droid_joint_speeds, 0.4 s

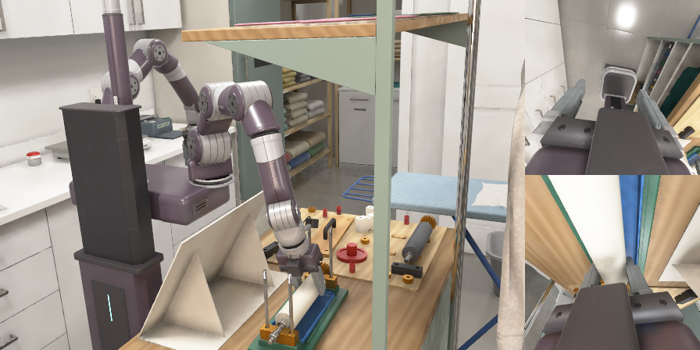R joints 122 35 37 86 40 32 18, -71 -548 63, 32 -13 -94, -6 99 -15, 47. L joints -8 24 19 100 0 36 8, 443 134 178, 0 0 -100, 0 -100 0, 94. Torso joints 762. Base. Camera -1117 -1024 693, 83 47 -28, 48 -88 -5

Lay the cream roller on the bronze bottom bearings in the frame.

[0.01, 0.03, 0.00, -0.03, 0.01, 0.02, -0.01, 0.37, 0.00, 0.00, 0.00, 0.00, 0.00, 0.00, 0.01, 0.00, 0.000, 0.000, 0.000, 0.000]
